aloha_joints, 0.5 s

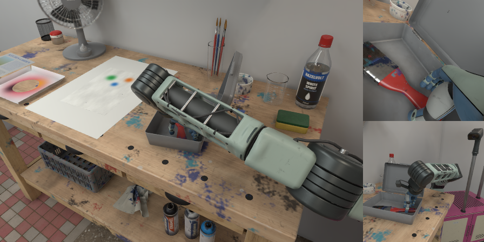R joints -81 61 -72 50 28 106 130, 719 511 22, 21 13 -97, -12 -98 -15, 48, tips 13 10 105, 18 68 106, 4 73 104, -10 74 102, -23 71 91. Camera 121 672 547, 76 -20 -62, -27 -96 -1
[-1.422, 1.061, -1.251, 0.881, 0.488, 1.855, 2.269, 0.60, 0.013, 0.010, 0.105, 0.018, 0.068, 0.106, 0.004, 0.073, 0.104, -0.010, 0.074, 0.102, -0.023, 0.071, 0.091]

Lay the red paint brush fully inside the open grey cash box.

[-1.380, 1.026, -1.245, 0.766, 0.471, 1.942, 2.271, 0.58, 0.012, 0.010, 0.105, 0.018, 0.069, 0.106, 0.004, 0.069, 0.105, -0.011, 0.070, 0.102, -0.023, 0.071, 0.091]
